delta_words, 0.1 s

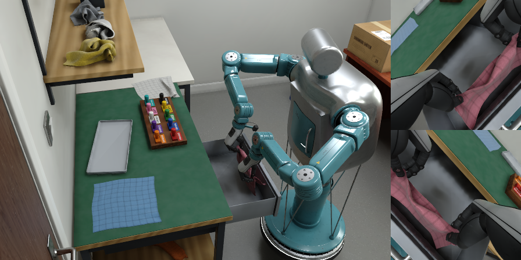R 214 1130 1311, 39 91 13, -86 41 -30, 0, tips 15 31 124, 21 44 123, 4 45 124. L 259 1129 1132, 40 91 7, 90 -41 15, 0, tips 19 -46 122, 21 -61 125, 4 -54 123. Base. Camera 1901, 1 61 79, 100 -1 0

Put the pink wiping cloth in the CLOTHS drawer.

R right 5 down 13 away 2 tipright 1t501519494i499490495m501496497 L right 5 down 13 away 1 tipright 1t499488495i499514495m500502500
